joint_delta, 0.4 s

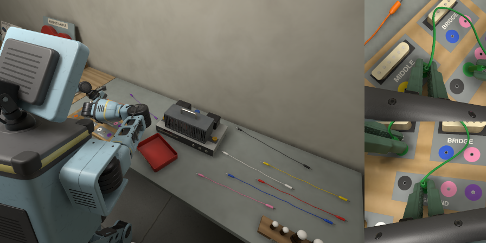R joints 100 0 -98 87 45 -81 94, 532 78 57, 57 1 -82, -1 -100 -2, 9. L joints 103 29 -99 67 118 -52 -55, 622 111 56, 11 -57 -82, -98 -18 -1, 9. Torso joints 458. Base. Camera -203 -558 864, 70 16 -70, 22 -98 -1

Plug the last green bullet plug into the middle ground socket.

R485496492486489510500491 L483494503482497501485491 T499
